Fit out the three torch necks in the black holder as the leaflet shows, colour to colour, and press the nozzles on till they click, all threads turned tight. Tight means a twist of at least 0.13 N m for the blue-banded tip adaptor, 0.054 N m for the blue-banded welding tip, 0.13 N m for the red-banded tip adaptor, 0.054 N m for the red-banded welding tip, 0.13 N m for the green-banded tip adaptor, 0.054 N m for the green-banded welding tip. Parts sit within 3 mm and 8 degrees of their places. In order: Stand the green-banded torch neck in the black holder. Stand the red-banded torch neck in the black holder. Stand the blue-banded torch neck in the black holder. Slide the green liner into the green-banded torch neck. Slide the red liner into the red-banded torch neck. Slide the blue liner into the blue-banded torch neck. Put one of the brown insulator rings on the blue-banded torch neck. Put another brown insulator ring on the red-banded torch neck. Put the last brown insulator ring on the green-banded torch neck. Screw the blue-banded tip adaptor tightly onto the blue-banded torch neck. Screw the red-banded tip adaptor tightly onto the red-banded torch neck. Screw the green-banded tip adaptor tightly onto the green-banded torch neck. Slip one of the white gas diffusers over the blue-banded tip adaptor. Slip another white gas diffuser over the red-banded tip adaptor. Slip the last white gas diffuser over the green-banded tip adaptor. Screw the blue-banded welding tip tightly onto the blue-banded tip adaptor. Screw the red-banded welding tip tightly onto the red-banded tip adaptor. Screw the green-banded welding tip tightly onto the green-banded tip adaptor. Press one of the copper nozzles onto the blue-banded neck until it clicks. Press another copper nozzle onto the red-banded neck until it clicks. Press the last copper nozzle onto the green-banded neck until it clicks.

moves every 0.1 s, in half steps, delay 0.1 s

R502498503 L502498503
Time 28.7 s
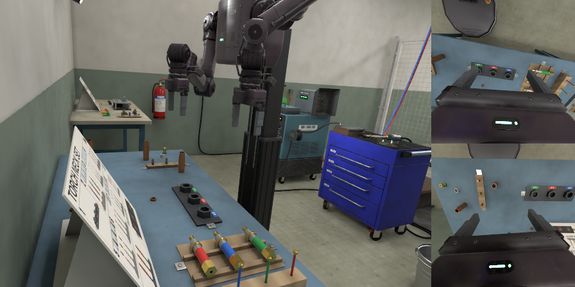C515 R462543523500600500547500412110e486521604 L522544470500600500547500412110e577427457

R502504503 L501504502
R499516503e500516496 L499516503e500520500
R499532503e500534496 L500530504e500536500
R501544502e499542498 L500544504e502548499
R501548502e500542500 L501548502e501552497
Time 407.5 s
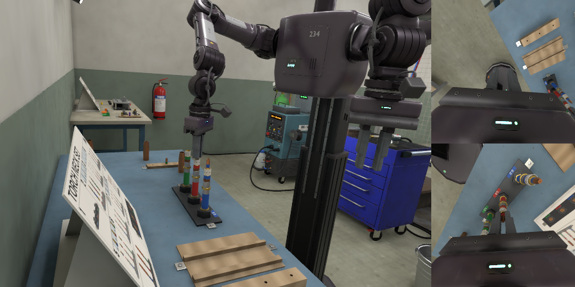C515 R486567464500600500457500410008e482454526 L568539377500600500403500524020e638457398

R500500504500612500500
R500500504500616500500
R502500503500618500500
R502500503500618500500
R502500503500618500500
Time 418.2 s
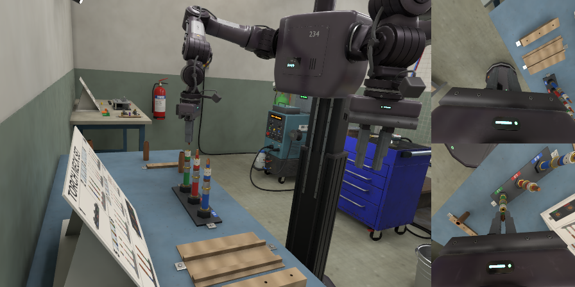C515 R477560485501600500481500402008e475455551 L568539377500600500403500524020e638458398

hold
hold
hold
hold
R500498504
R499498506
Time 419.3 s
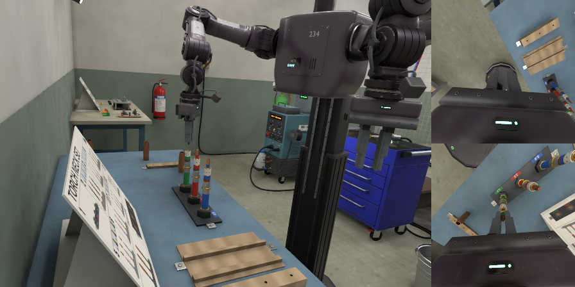C515 R477560485501600500481500402008e475455551 L568539377500600500403500524020e638458398

hold
R500514504
R499528506
R498528504499500503500
R499520503
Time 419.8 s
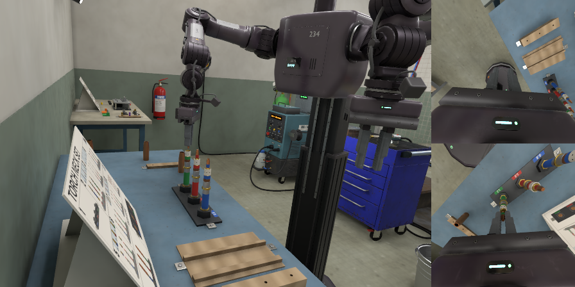C515 R477564485500600500481500402008e475457550 L568539377500600500403500524020e638458398

hold
R500502504
hold
hold
R500502504500548500500
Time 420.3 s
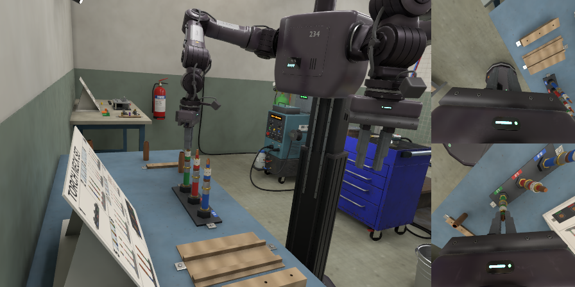C515 R477566485499600500481500402008e474458549 L569539377500600500403500524020e638458398

R500502504500596500500
R502502506500610500500
R503502505500612500500e496524505
R503502505500614500500
R502502503500614500500
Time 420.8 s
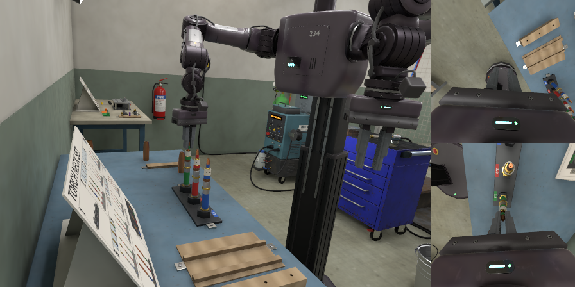C515 R477566485500600500412500453008e473463552 L568539377500600500403500524020e638458398

R502502503499612498500e499520503
R502502503500612500500
R502502503500614500500
R502502503500614500500
R502502503500612500500
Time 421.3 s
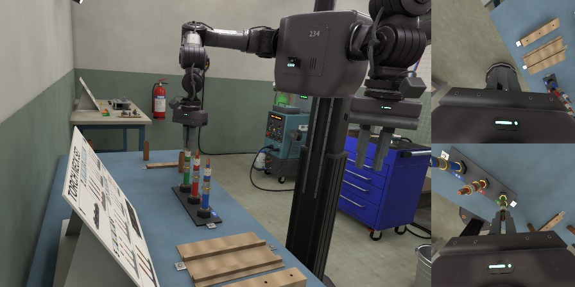C515 R478566485500600500417500555008e473469553 L568539377500600500403500524020e638458398

R502504503500612500500e500516500
R502504503500614500500e500498493
R501504502500614500500
R501504502500612500500e500508493
R501504502500612500500e500500493
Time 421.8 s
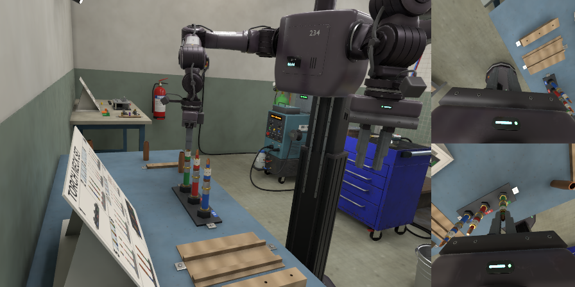C515 R478566485500600500509500600008e473472554 L569539377500600500403500524020e638457398

R501504502500612500500
R499504503500612500500e501500497
R499504503500612500500
R499504503500612500500e501504497
R500504504500612500500e500496496 Le494500499
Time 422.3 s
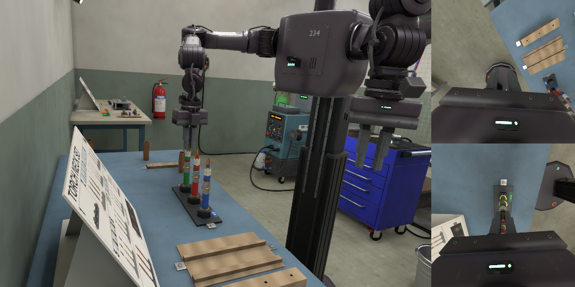C515 R477566485500600500592500539008e473472554 L568539377500600500403500524020e638458398

R499504503500612500500
R499504503500612500500e501506497
R500504504499612498500e500500496
R500504504499612498500
R500504504500604500500e501514497
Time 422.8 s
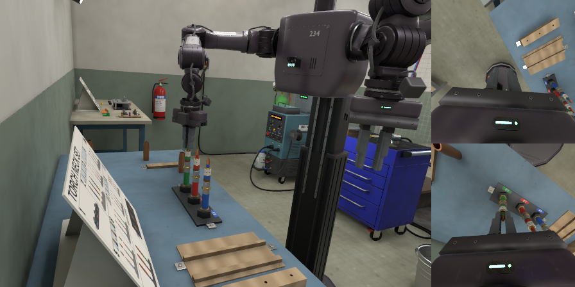C515 R477566485500600500579500438008e473472554 L569539377500600500403500524020e638458398

R500504504500564500500
R500504504500522500500
hold
hold
R500504504500500500510
R500504504500500500507
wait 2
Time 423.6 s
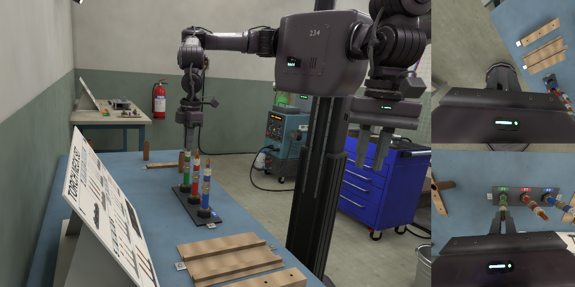C515 R477566485500600500548500412008e473473555 L569539377500600500403500524020e638457398

hold
hold
R501498502500492500500
R502496503500450500500
R502496503500406500500
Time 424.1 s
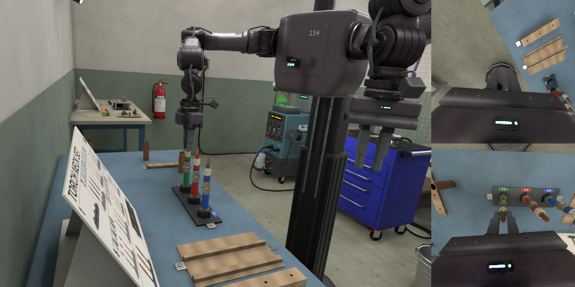C515 R477567485500600500550500414015e473474554 L568539377500600500403500524020e638457398

R499498503499388498500e499480491
R501500502499386498500
R502498503500384500500
R502498503500384500500e501478487
R500500504500386500500
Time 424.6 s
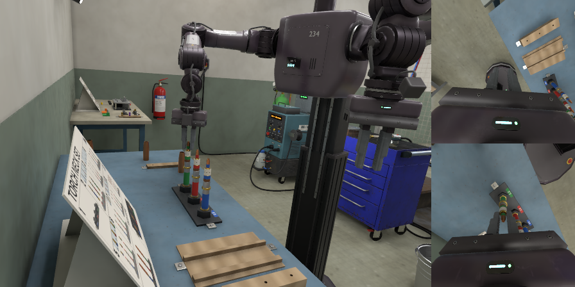C515 R477567485500600500600500497015e473469553 L568539377500600500403500524020e638458398

R499498503498386501500
R501498502500384500500e504476483
R502498503500384500500
R501498502500384500500
R500498504500386500500e505474485
